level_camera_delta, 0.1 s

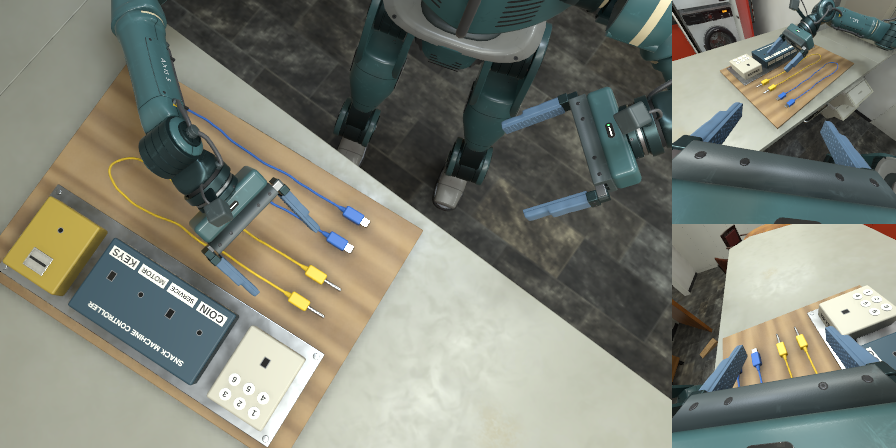R -67 853 113, 62 54 -57, -68 1 -73, 110. L 241 741 208, -84 51 -20, -13 17 98, 110. Base. Camera 2016, 1 98 18, 100 -1 0

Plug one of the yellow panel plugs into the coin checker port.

R500500500 L500500500 B502470526
